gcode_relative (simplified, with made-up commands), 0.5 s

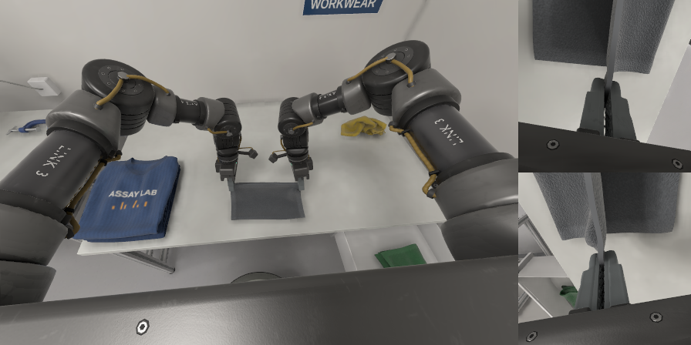R 469 -193 845, -33 -18 -93, 94 -7 -32, 3. L 489 64 843, -31 3 -95, -95 8 31, 4. Base. Head -5 55. Camera 122 -6 1452, 57 -5 -82, -9 -100 0

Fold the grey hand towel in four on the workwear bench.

T1 G91 G1 X28.0 Y-1.1 Z-33.1 A-0.1 B3.6 C-0.4 S0.6
T2 G91 G1 X25.6 Y-2.1 Z-31.4 A0.1 B2.3 C0.1 S6.3
